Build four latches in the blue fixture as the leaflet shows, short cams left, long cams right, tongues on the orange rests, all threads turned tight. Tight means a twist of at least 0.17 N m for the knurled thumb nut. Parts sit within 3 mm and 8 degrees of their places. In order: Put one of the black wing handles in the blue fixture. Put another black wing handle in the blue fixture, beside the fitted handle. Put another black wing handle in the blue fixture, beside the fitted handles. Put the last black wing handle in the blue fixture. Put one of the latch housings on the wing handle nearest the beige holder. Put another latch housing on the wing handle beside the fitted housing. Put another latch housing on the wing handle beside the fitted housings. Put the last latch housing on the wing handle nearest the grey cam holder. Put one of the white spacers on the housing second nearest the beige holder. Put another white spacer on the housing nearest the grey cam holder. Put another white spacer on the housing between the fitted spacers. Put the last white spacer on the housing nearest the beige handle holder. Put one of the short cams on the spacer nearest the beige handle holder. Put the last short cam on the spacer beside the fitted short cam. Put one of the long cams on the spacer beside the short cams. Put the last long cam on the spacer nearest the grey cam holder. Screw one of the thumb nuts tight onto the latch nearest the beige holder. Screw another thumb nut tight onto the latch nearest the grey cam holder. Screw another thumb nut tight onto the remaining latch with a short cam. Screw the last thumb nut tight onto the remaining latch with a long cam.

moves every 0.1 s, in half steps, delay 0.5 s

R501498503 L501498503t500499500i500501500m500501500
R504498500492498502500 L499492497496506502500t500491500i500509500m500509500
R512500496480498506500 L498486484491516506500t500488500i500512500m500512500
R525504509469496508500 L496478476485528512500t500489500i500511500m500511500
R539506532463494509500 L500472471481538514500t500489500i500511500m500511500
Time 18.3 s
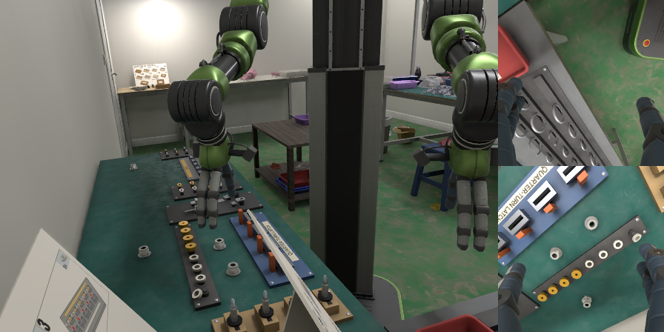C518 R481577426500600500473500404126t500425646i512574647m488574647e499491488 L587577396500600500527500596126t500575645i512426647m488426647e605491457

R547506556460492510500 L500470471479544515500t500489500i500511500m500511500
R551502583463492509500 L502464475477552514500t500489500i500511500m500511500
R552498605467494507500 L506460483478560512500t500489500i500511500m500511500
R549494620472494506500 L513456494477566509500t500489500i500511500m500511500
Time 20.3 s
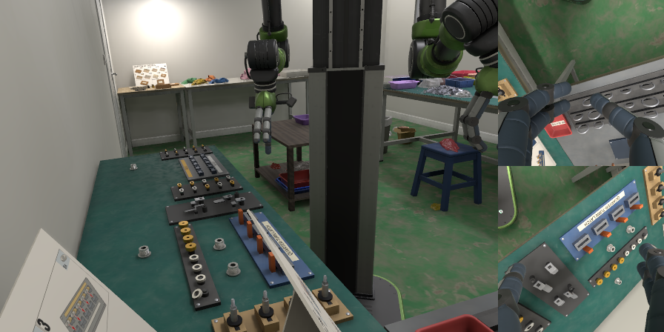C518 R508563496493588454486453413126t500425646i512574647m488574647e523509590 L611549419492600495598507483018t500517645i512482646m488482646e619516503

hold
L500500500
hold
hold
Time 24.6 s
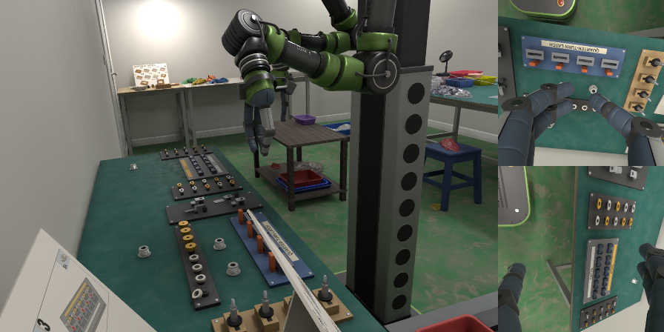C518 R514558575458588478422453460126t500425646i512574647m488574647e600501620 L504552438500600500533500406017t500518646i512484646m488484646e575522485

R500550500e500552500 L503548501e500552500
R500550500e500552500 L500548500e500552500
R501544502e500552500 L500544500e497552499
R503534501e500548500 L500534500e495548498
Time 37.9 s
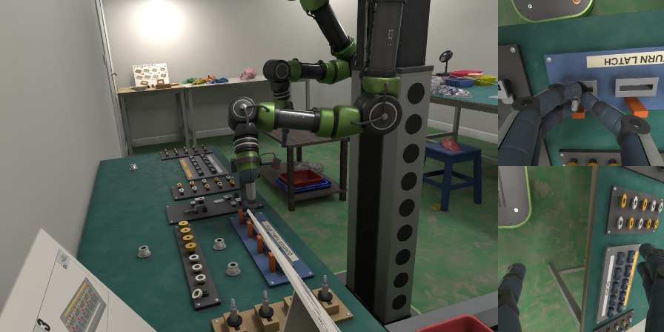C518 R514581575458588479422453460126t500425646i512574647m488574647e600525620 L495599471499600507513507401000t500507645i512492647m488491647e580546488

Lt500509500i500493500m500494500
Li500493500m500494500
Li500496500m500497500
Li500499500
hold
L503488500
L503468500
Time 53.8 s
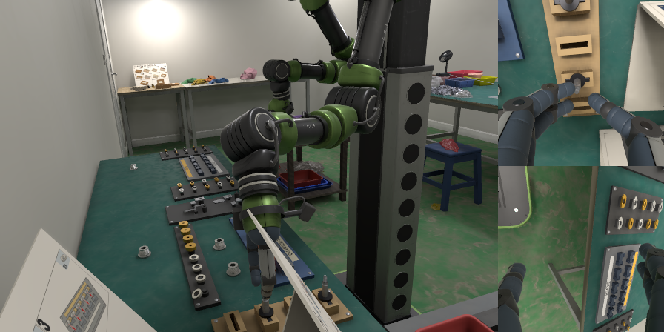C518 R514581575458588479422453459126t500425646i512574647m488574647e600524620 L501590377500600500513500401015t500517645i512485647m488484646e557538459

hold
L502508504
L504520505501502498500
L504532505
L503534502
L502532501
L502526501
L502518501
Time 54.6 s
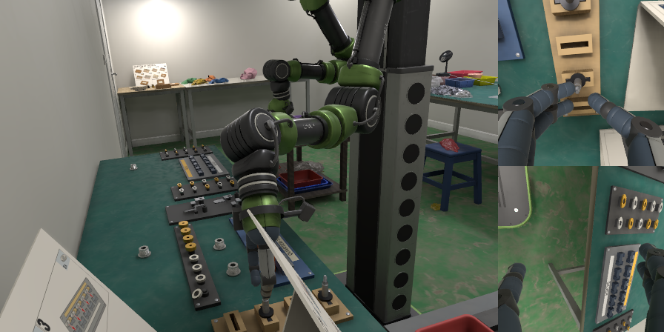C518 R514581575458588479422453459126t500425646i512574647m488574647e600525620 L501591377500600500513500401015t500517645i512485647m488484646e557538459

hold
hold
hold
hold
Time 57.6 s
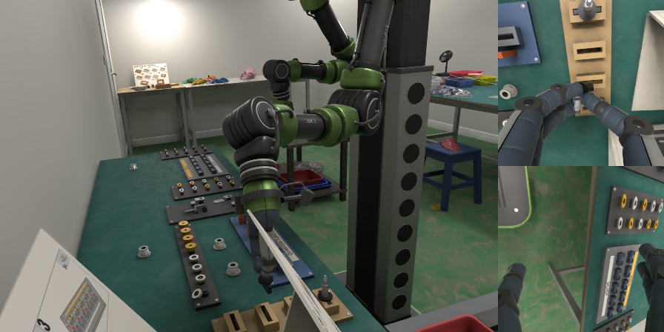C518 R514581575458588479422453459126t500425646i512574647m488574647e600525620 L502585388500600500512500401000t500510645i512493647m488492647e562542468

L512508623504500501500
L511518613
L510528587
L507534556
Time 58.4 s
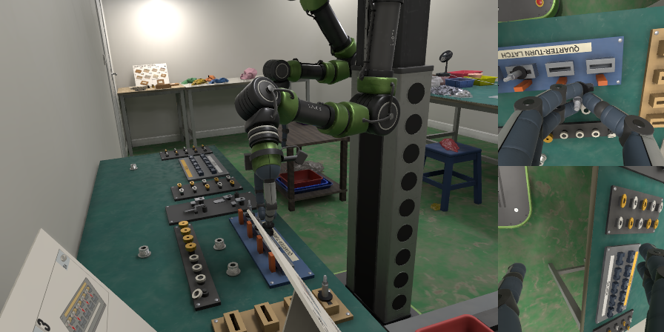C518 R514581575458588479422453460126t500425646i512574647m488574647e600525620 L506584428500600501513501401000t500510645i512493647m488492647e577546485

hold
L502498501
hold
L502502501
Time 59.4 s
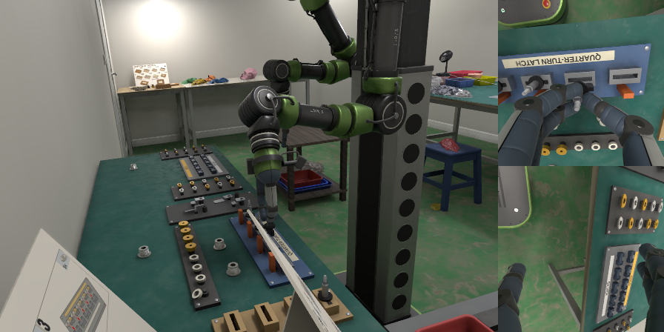C518 R514581575458588479422453460126t500425646i512574647m488574647e600524620 L506589435500600502513502401000t500510645i512493647m488492647e581546487

L500514500
L500512500
L500512500
L502512501
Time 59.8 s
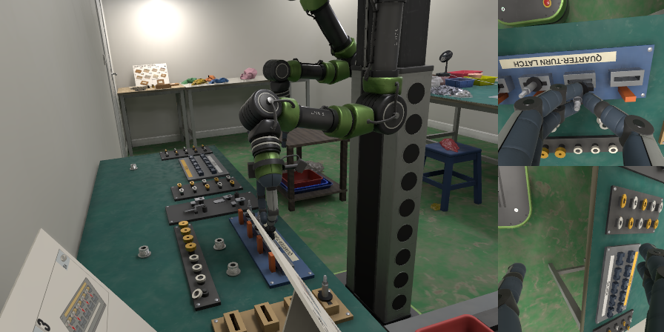C518 R514581575458588479422453460126t500425646i512574647m488574647e600524620 L506591435499600503514503401000t500510645i512493647m488492647e582546487

L502514501
L502512501499500502500
L500512500
L500512500
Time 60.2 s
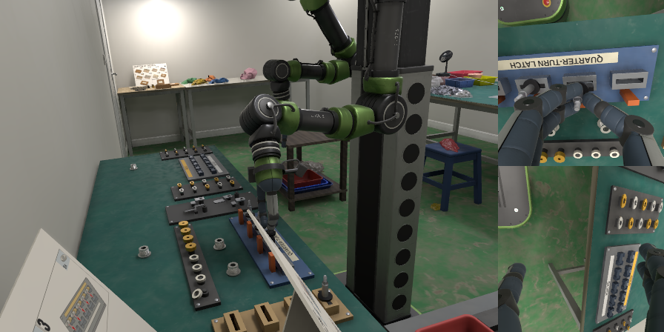C518 R514581575458588479422453460126t500425646i512574647m488574647e600524620 L506594435499600503514503401000t500510645i512493647m488492647e582546487

L500512500
L502512501
L502512501
hold
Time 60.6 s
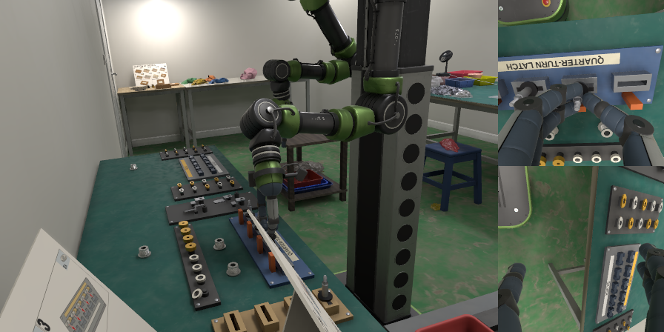C518 R514581575458588479422453460126t500425646i512574647m488574647e600525620 L506596435499600503514503401000t500510645i512493647m488492647e582546488

hold
hold
hold
hold
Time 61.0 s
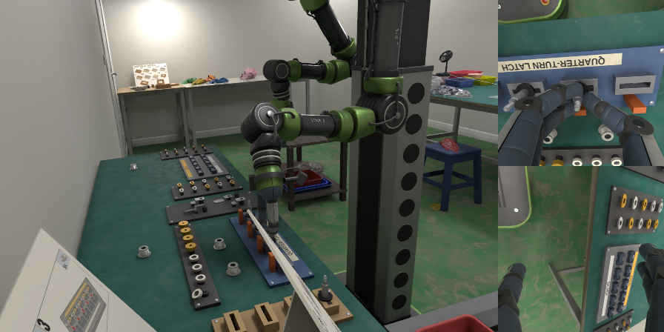C518 R514581575458588479422453460126t500425646i512574647m488574647e600525620 L506598435499600503514503401000t500510645i512493647m488492647e583546488

L501500498
L501502498
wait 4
Lt500502500i500497500m500498500
Lt500506500i500493500m500494500
Lt500507501i500492500m500492500
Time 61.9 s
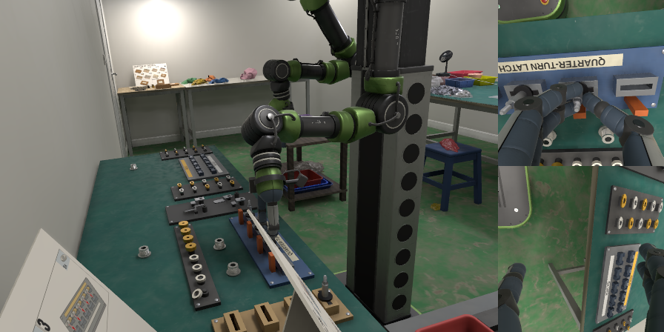C518 R514581575458588479422453460126t500425646i512574647m488574647e600524620 L506599435499600503514503401000t500510645i512493647m488492647e583546488

Li500492500m500492500
Li500496500m500496500
Lt500501500
hold
L502488501
L502466501
L502438497
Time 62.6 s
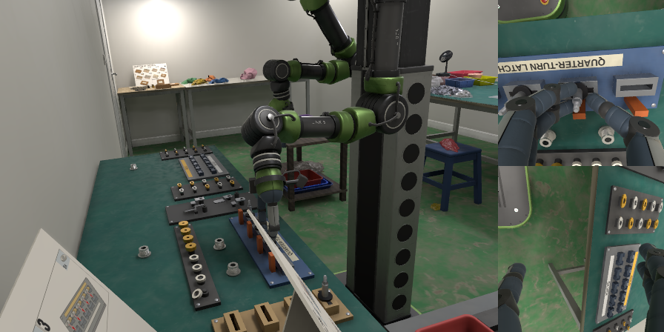C518 R514581575458588479422453460126t500425646i512574647m488574647e600525620 L506600435499600503514503401013t500516646i512486646m488486646e583546488

L504412491
L512400469
L526400442
L538414414500500497500
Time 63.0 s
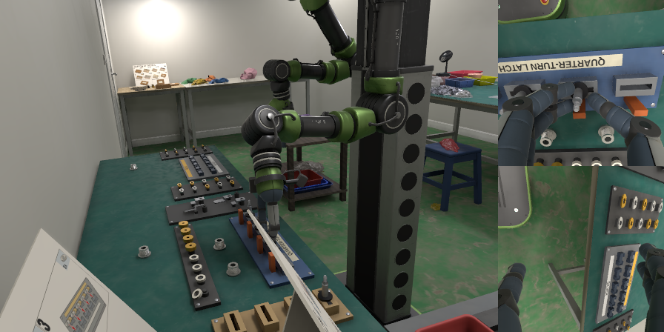C518 R514581575458588479422453460126t500425646i512574647m488574647e600525620 L507599435499600503514503401015t500517646i512484646m488484646e583546488

L548434392
L553458379497500498500
L555480373
L557504374
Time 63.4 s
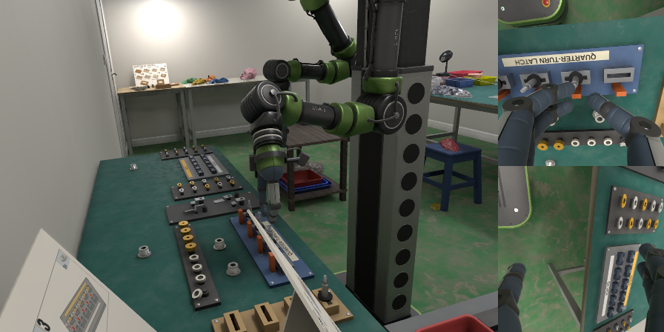C518 R514581575458588479422453460126t500425646i512574647m488574647e600524620 L508585432498600503513503401015t500517646i512484646m488484646e582546487

L555526375496500499500
L550552386
L543574403
L532580430
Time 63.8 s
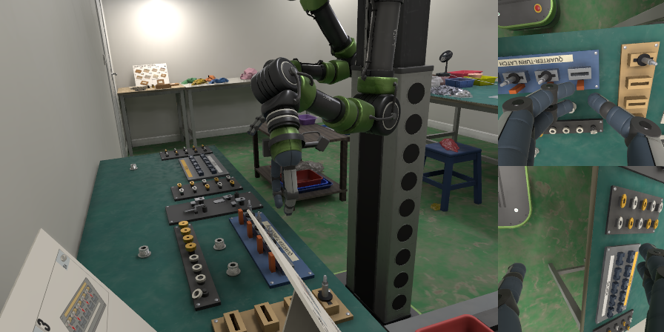C518 R514581575458588478422453460126t500425646i512574647m488574647e600524620 L515574414499600502513502401015t500517646i512484646m488484646e577546483

L519570459
L510548482
L503526495
hold
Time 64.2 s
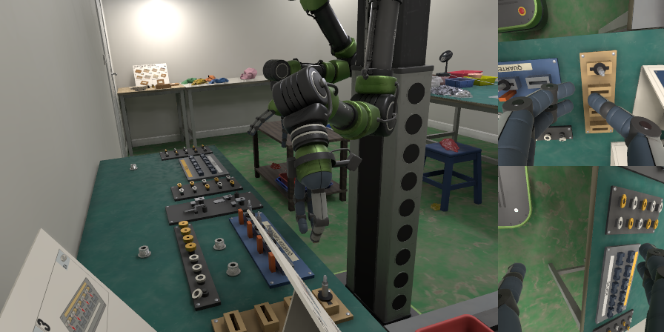C518 R514581575458588479422453460126t500425646i512574647m488574647e600524620 L524579393499600501513501401015t500517646i512484646m488484646e574545476

L499502502498500499500
hold
hold
L500510503
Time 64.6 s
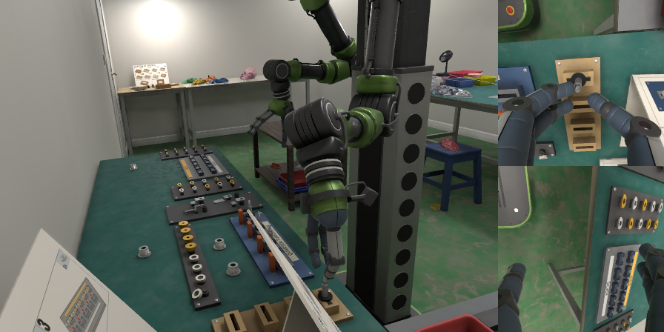C518 R514581575458588479422453459126t500425646i512574647m488574647e600524620 L528590386500600501514501401015t500517646i512484646m488484646e573545474

L502522504
L502532504
L502536501
L502534501
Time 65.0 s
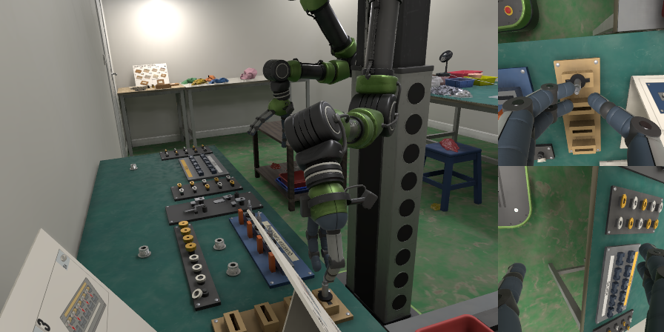C518 R514581575458588479422453459126t500425646i512574647m488574647e600524620 L528591386500600500513500401015t500517646i512484646m488484646e573545474

L502528501
L502518501
hold
hold
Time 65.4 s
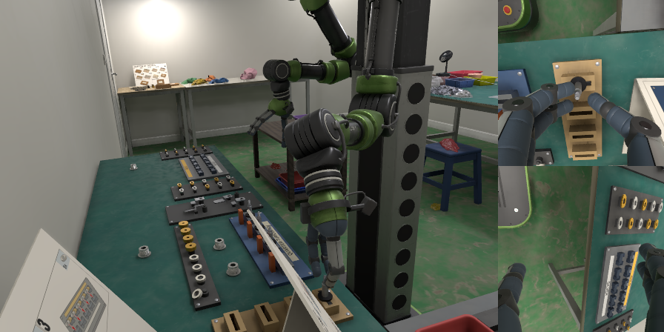C518 R514581575458588479422453459126t500425646i512574647m488574647e600525620 L528594386500600500514500401015t500517646i512484646m488484646e574545474

hold
hold
hold
L499498502
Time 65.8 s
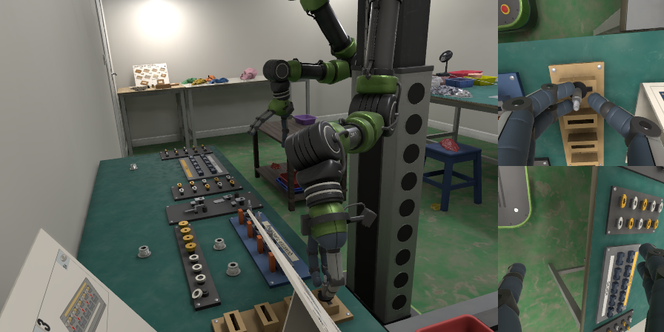C518 R514581575458588479422453459126t500425646i512574647m488574647e600525620 L528599386500600500514500401015t500517646i512484646m488484646e574545475

L499496502
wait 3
Lt500496500i500504500m500504500
Lt500495500m500505500
Lt500495500i500505500
Lt500495500i500505500m500505500
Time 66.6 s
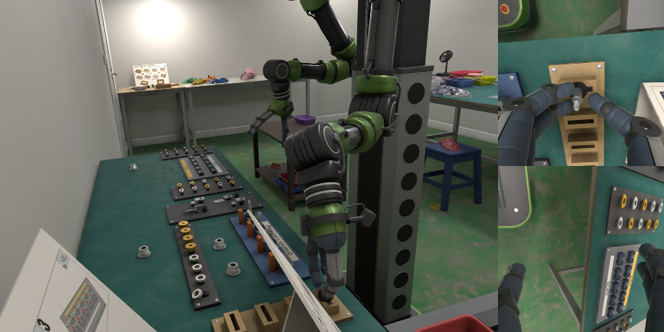C518 R514581575458588479422453459126t500425646i512574647m488574647e600525620 L528599386500600500514500401015t500517646i512484646m488484646e574545475

Lt500495500i500505500m500505500
Lt500495500i500505500m500505500
Lt500498500i500505500m500505500
Lt500497499i500502499m500502499
Lt500497498
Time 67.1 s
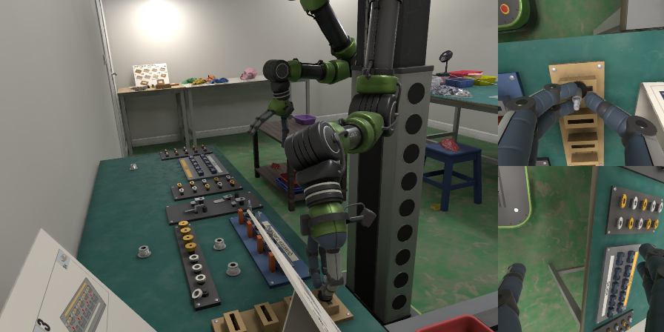C518 R514581575458588479422453459126t500425646i512574647m488574647e600524620 L528599386500600500513500401007t500512646i512488646m488488647e574545475

hold
hold
hold
L502496501
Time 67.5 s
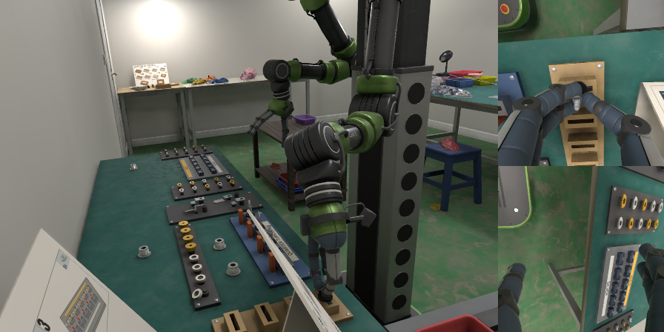C518 R514581575458588479422453459126t500425646i512574647m488574647e600524620 L528599386500600500513500401000t500509646i512492647m488492647e574545475

L502478501
L497460508
L481456538
L464466575
L449474604503502500500
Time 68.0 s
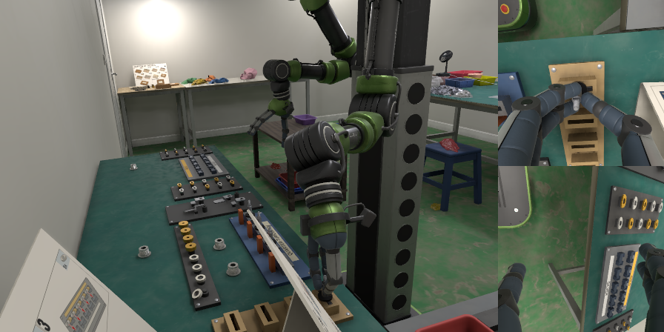C518 R514581575458588479422453459126t500425646i512574647m488574647e600525620 L528599386500600500513500401000t500508645i512492647m488491647e574545475

L444476615
L444478615504500501500
L448482605
L461490580
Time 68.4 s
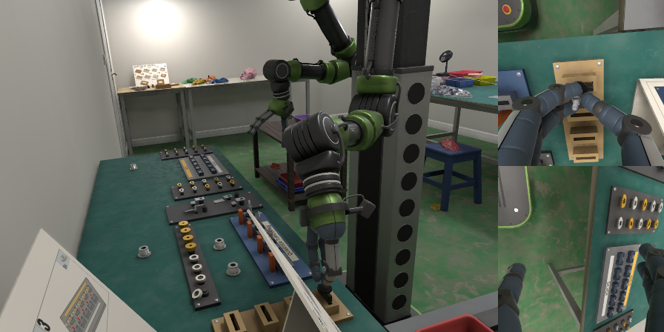C518 R514581575458588479422453459126t500425646i512574647m488574647e600524620 L527594387500600500513500401000t500508645i512492647m488491647e574545475

L475496553
L488500528
hold
hold
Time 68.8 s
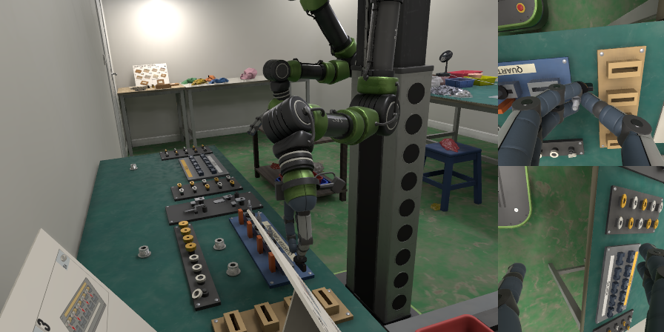C518 R514581575458588479422453460126t500425646i512574647m488574647e600525620 L518590405500600501513501401000t500508645i512492647m488491647e577546482

hold
L500498500
hold
L500500500502500501500
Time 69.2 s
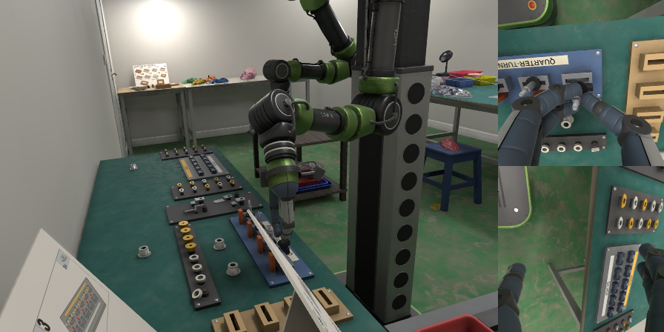C518 R514581575458588479422453459126t500425646i512574647m488574647e600525620 L512589416500600502513502401000t500508645i512492647m488491647e578546484

L501506498504500501500
L501510498506500502500
L501512498506498502500
L500512500
L500512500
L502512501502500501500
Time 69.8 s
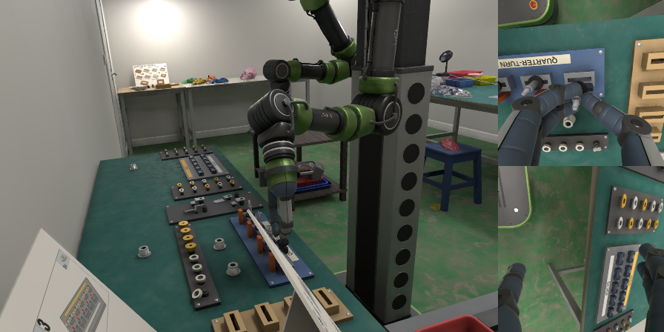C518 R514581575458588479422453460126t500425646i512574647m488574647e600524620 L512589417500600502513502401000t500508645i512492647m488491647e578546484

L502512501
L502512501
L502512501
L502512501
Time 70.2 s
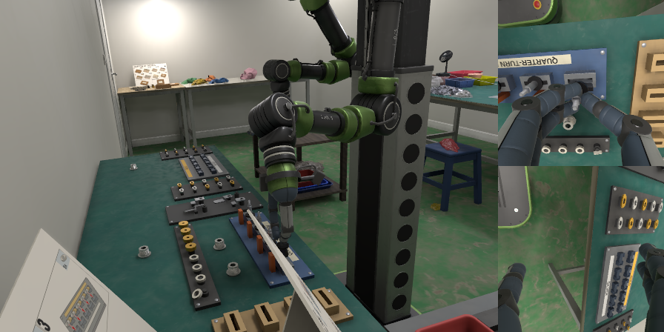C518 R514581575458588479422453460126t500425646i512574647m488574647e600524620 L512591416499600506514506401000t500508645i512492647m488491647e577546484

L502512501
L500512500
L500512500
L500512500
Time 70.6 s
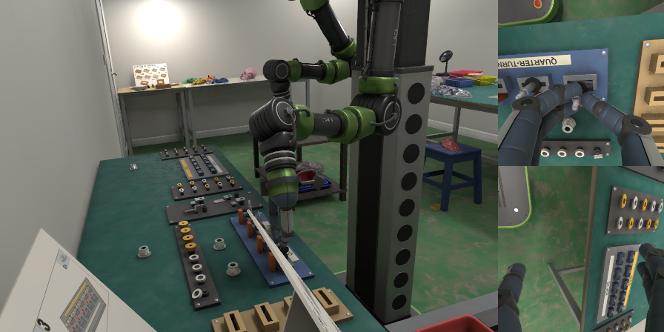C518 R514581575458588479422453460126t500425646i512574647m488574647e600524620 L512594416498600506514507401000t500508645i512492647m488491647e578546484

L502512501
L502512501
L502512501
L502510501
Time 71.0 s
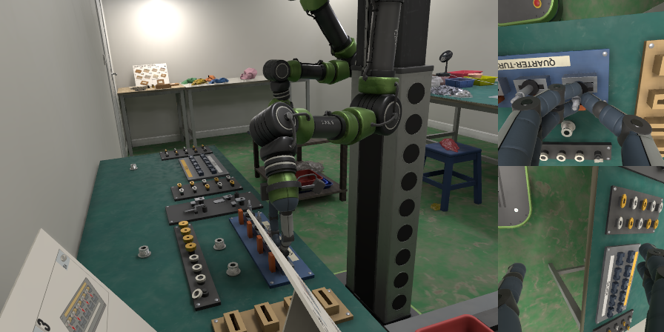C518 R514581575458588479422453460126t500425646i512574647m488574647e600525620 L512596416498600506514507401000t500508645i512492647m488491647e578546484

hold
hold
hold
Lt500499500i500500499m500500499
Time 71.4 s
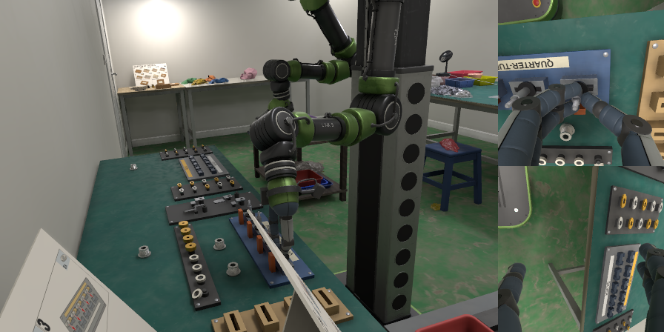C518 R514581575458588479422453460126t500425646i512574647m488574647e600525620 L512598416498600506514507401000t500508645i512492647m488491647e578546484

Lt500505500i500495500m500496500
Lt500511500i500490500m500490500
L500500500t500512500i500489500m500489500
Li500491500m500491500
Li500495500
Lm500498500
